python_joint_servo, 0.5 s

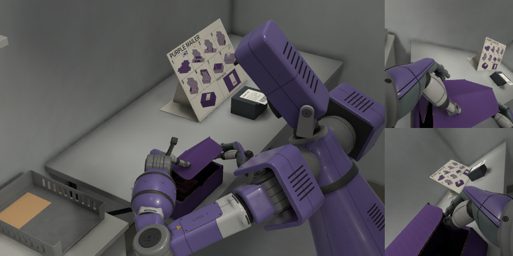R joints 45 35 -60 129 -50 -86 156, 493 -109 120, 90 38 -22, 40 -91 6, 0, tips 16 39 124, 21 53 126, 4 53 125, -12 52 120. L joints 82 59 -57 120 69 -40 79, 506 64 174, -9 -82 -57, -99 0 14, 77, tips 16 -1 125, 21 -92 126, 4 -94 125, -12 -94 122. Torso joints 375. Base. Camera -507 1188 1273, 54 -64 -54, -77 -64 0
right.servo_j([0.793, 0.620, -1.047, 2.260, -0.866, -1.499, 2.720])
right.gripper.move(0.000)
right.move_thumb(0.016, 0.039, 0.124)
right.move_index(0.021, 0.053, 0.126)
right.move_middle(0.004, 0.053, 0.125)
right.move_ring(-0.012, 0.052, 0.120)
left.servo_j([1.433, 1.033, -1.003, 2.093, 1.210, -0.707, 1.376])
left.gripper.move(0.077)
left.move_thumb(0.016, -0.001, 0.125)
left.move_index(0.021, -0.092, 0.126)
left.move_middle(0.004, -0.094, 0.125)
left.move_ring(-0.012, -0.094, 0.122)
torso.move(0.375)
base.move(0.000, 0.000, 0.000)

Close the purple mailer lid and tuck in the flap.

right.servo_j([0.793, 0.621, -1.047, 2.260, -0.865, -1.497, 2.719])
right.move_thumb(0.017, 0.057, 0.117)
right.move_index(0.019, 0.036, 0.118)
right.move_middle(0.004, 0.051, 0.124)
right.move_ring(-0.013, 0.052, 0.121)
left.servo_j([1.421, 1.036, -1.004, 2.099, 1.193, -0.695, 1.380])
left.gripper.move(0.081)
left.move_thumb(0.015, 0.005, 0.123)
left.move_index(0.021, -0.093, 0.125)
left.move_middle(0.004, -0.093, 0.125)
left.move_ring(-0.012, -0.093, 0.122)
